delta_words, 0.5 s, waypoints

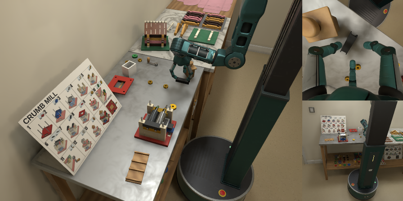R 176 779 1024, 11 99 1, -36 5 -93, 64, tips 0 -40 152, 35 20 152, -35 20 152. Base. Camera 1700, 0 69 72, 100 0 0

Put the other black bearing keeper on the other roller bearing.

R right 1 down 42 near 1 cw 1 open 1t500500500i500500500m500500500 B500500500
